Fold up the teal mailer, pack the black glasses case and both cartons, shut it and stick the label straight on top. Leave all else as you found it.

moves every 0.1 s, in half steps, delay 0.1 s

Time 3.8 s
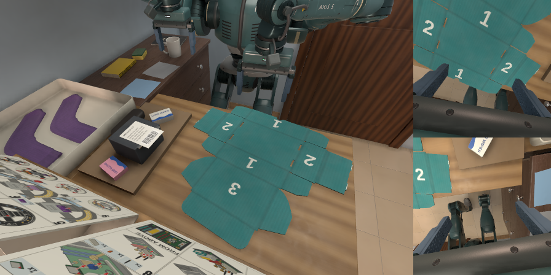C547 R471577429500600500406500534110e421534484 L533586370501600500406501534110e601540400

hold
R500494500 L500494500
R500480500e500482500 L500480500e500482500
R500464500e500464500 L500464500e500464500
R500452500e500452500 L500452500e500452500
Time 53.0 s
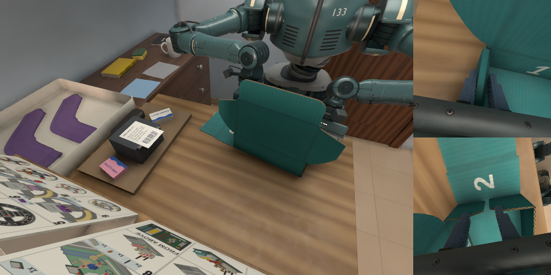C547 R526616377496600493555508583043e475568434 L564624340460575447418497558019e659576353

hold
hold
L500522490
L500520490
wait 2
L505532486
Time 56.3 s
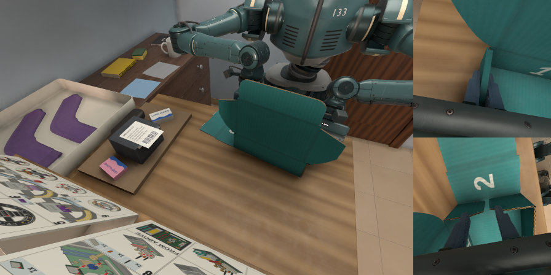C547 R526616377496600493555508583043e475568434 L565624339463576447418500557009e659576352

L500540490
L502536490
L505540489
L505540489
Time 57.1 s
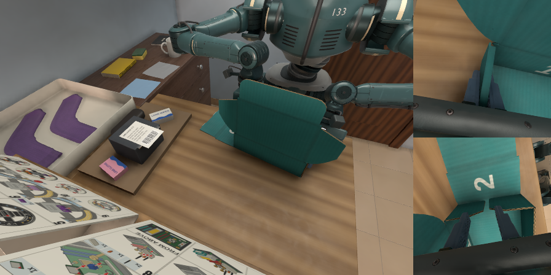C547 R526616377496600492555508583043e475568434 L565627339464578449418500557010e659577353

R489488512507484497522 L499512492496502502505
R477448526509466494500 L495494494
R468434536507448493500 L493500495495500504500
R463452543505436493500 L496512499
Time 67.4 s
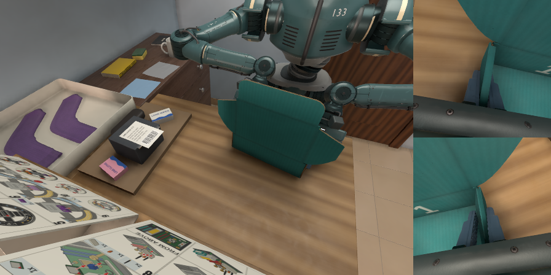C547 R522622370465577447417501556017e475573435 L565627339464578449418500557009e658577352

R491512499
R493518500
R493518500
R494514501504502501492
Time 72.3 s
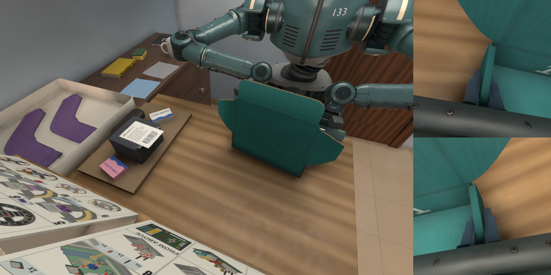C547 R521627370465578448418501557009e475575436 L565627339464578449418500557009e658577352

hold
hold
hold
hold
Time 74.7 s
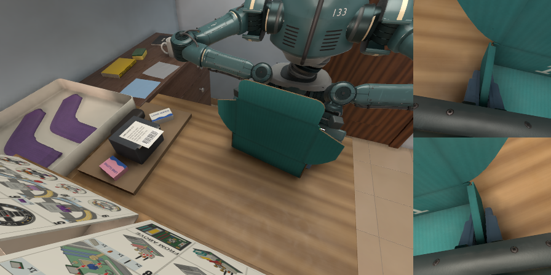C547 R520628370464579450418499557013e475575435 L565627339464578449418500557009e658577352

R487550505503500519500
hold
R488550504
R488550504498502510500
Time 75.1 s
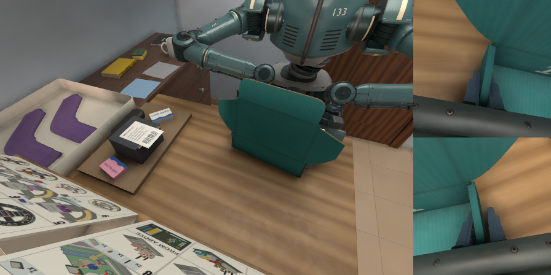C547 R520628370461579453418492556019e476575433 L565627339464578449418500557009e658577352

hold
hold
R496524495489502502505
R504498491483502496509
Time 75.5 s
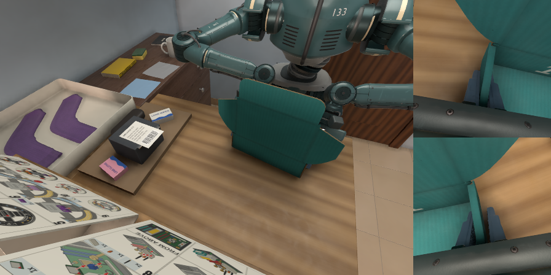C547 R520628371461580454418493556019e476575434 L565627339464578449418500557009e658577352

R504478491482502497500
R501466491
R500474497
hold
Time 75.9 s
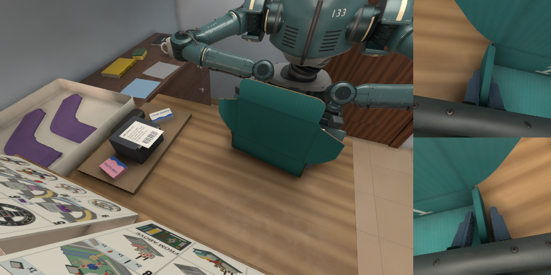C547 R521623369463577448418500558028e475573434 L565627339464578449418500558009e658577352

hold
hold
hold
hold
R501504498
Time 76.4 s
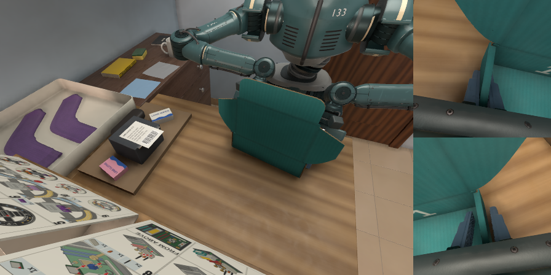C547 R521623369463577448418499558028e475573434 L564627339464578449418500558009e658577352

hold
hold
hold
R510458524517502485500 L496508495495500504515
R517416549532506471500 L495500494495500504519
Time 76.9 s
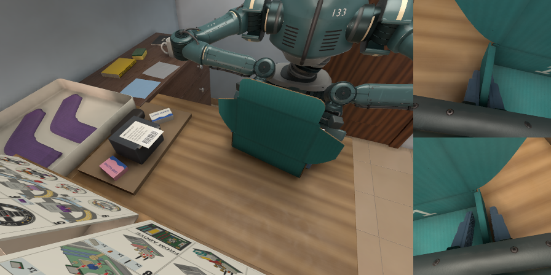C547 R521623370463578449418499558028e475572435 L564627339464578449418500558009e658577352

R502406560529518462500 L495486494
R475430561520534458540 L500466497500498500500
R454450558510546458540 L514432515518496491500
R444462556503550461536 L530410533541490483500
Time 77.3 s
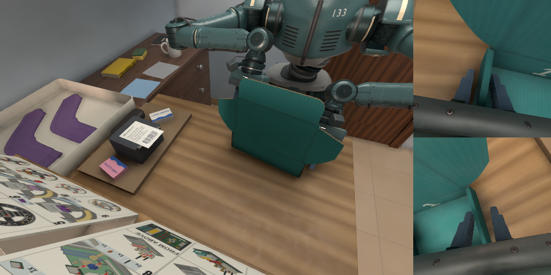C547 R519606382480593469430509571038e469565446 L564623338464579450418499557028e658573352

R442468552502552462500 L536422532564474489500
R443472550501552464500 L533448523580454497527
R453478540501542471500 L527468514585442503500
R468484529500530478500 L520476509585438508500
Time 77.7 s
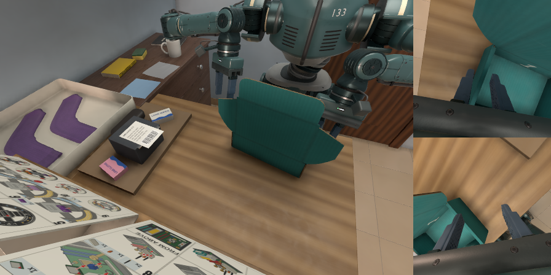C547 R507599392495597475465522591070e464565464 L571608344476596485407482532037e659567352

R483492515501516488500 L517482504584436509500
L517484500584434509500
L514482498581434510500
R500500500 L513480495580434507500
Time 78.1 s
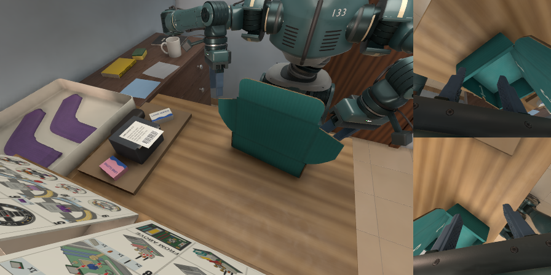C547 R504597395499597475476524594070e464565468 L575604345466589529408474472055e664572353

R500500500 L511478491580432504500
L512478486579432499500e539520515
L513480482578432493500e540514516
L516480477577432488500
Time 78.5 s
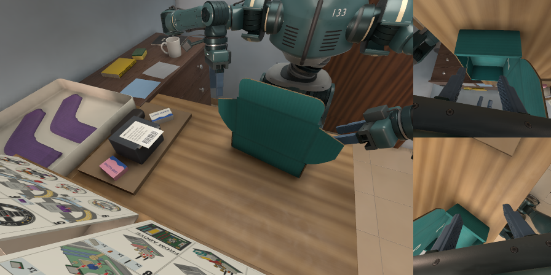C547 R504597395499597475476524594070e464565468 L577599342443564551435503424055e671577356

L518480471576434478500
L520480465577438466500
L520484460577444456500
L523486460574448449500
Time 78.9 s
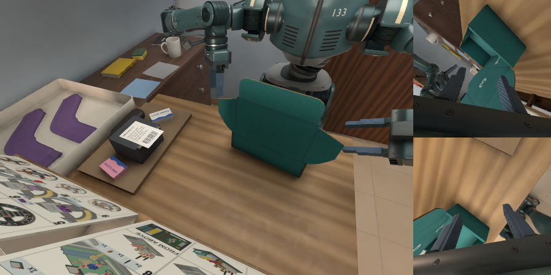C547 R504597395499597475476524594070e464565468 L581595336429548551480556420055e676576358

L522486462574450447500
L519486462575452445500
L514488463577452446500e482470490
L510490468577452446500
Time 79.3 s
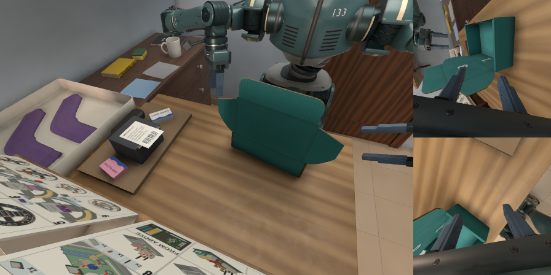C547 R504597395499597475476524594070e464565468 L585592328428547552531588463055e673571356

L507490473575450445500
L503490475575450445500
L499490477575450445500
L496490478575452445500
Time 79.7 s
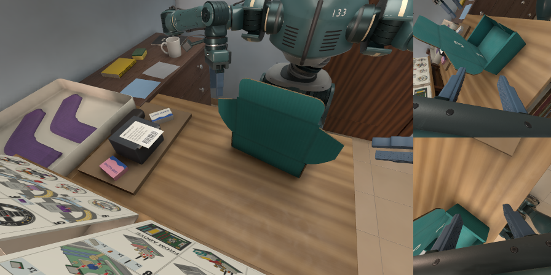C547 R504597395499597475476524594070e464565468 L587590322428547551565571526055e670566354

L495490479577452446500
L495492479573452448500
L496494485560460456500
L497496491544472468500
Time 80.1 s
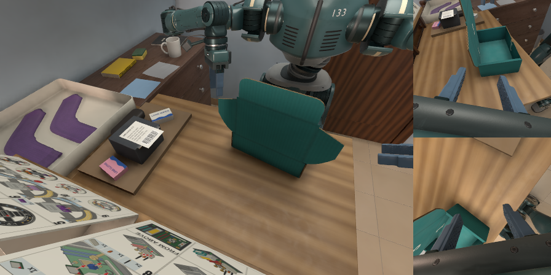C547 R504597395499597475476524594070e464565468 L586588317428547551565519574055e665563353

L498498496524484483500
L500500497509494494500
hold
L500500500500500500500
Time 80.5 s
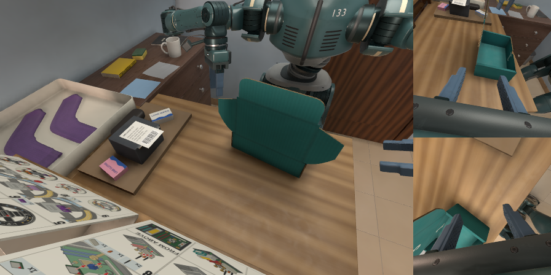C547 R504597395499597475476524594070e464565468 L586588317428547551558499582055e664562353

hold
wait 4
R500498500
hold
hold
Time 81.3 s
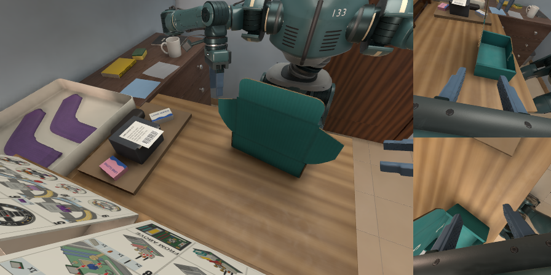C547 R504597395499597475476524594070e464565468 L585588317428547551558500582055e664562353

hold
B502497499
B509491498
B518482496
B525476494
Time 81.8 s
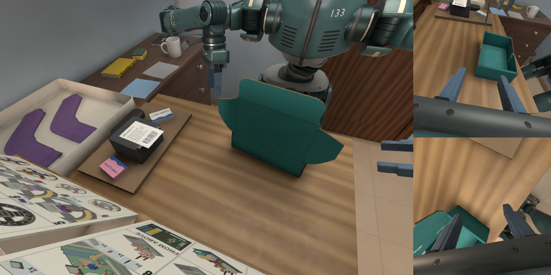C547 R499597394499597475476524594070e459565467 L581588315428547552558500581055e659562351

B527474494
B523477495
B515485497
hold
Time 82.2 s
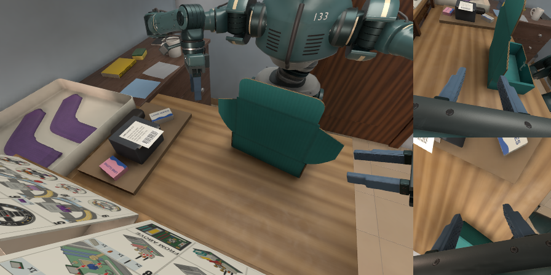C547 R485597390499597476478524595070e447565464 L565588310429547553559499580055e645562345

hold
hold
hold
hold
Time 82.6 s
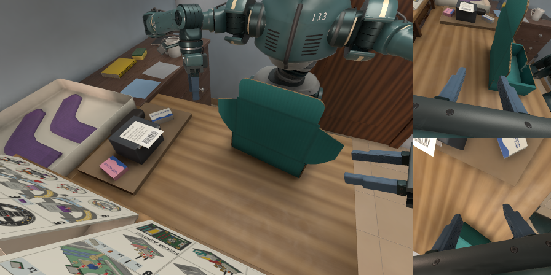C547 R486597390499597475478524595070e447565464 L566588311429547553559500580055e645562345

hold
hold
R474506502502526497503
R450512502502552494500
R437516503503564492500
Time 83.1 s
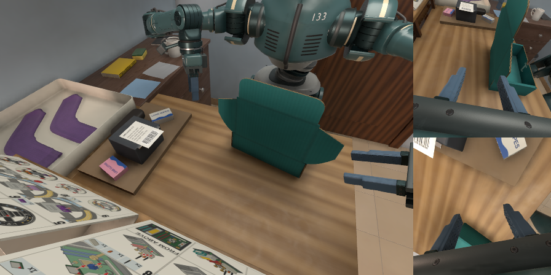C547 R482598390497597477489523597073e447565466 L566588311429547553559500580055e645562345

R437514503503564492500
R437514503503564492500
R437514503503564492500
R439514504503564492500
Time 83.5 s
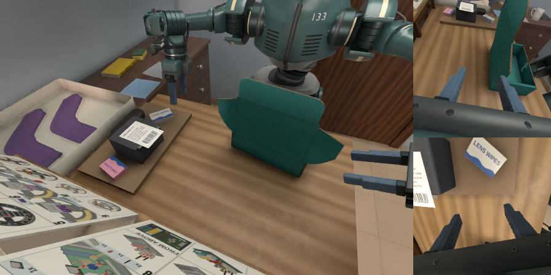C547 R469601391493598481535520591073e447566469 L566588311429547553559500580055e645562345

R439514504503564492500
R439516504503562492500
R439516504503562492500
R441514505503564492500
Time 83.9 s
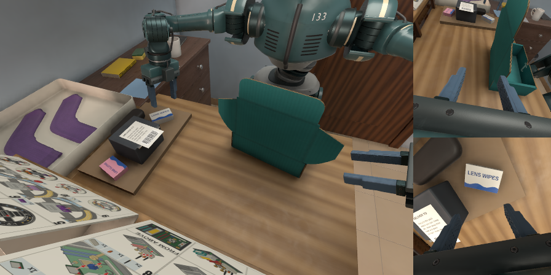C547 R456604391492599487573515567073e447567470 L566588311429547553559500580055e645562345

R442514503503564492500
R442514503503562492500e499494494
R440514502503562492500e500496493
R440512502503564492500
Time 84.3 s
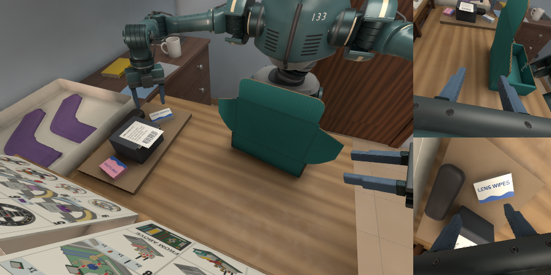C547 R444607391494600493596508527073e447567469 L566588311429547553559500580055e645563345

R443516502505564493500
R443516502505564493500
R444514503503560492500
R454510502502550494500
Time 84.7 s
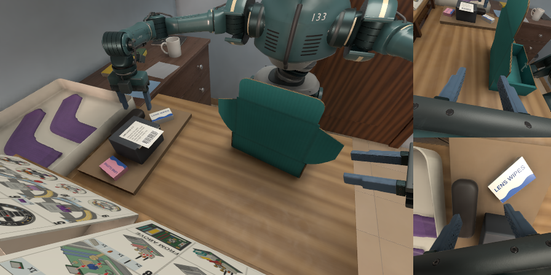C547 R431610392497600499598502481073e447568465 L566588311429547553559500580055e645563345

R467508502502536497500
R483504500501520498500
hold
hold
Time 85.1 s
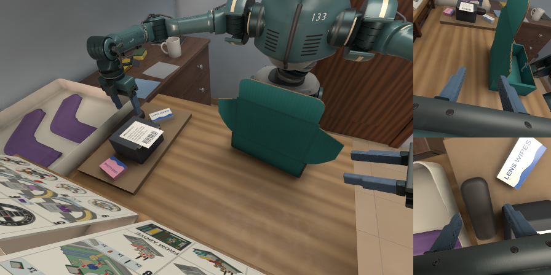C547 R425611392500600500592500460073e447568463 L566588310429547553559500580055e645563345

hold
hold
R494522498500498500500
R490544498500496500500
R490564498
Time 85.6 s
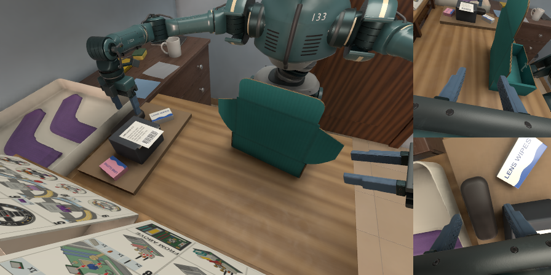C547 R425614392500600500592500461073e447570463 L566588311429547553559500580055e645563345

R496564499500498500493
R500550500
R500528500500500500493
R500512500
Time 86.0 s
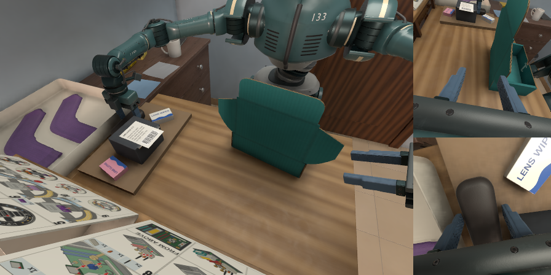C547 R424625391500600500592500462062e447573463 L566588311429547553559500580055e645563345

R500504500500500500493
hold
R500498500500500500493
hold
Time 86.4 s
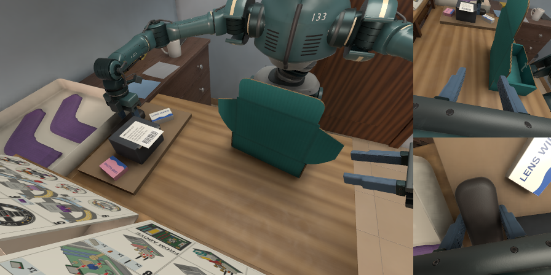C547 R424626391500600500592500462055e447573463 L566588311429547553559500580055e645563345

R500498500500500500493
R500500500500500500504
hold
R500470500
R500420500
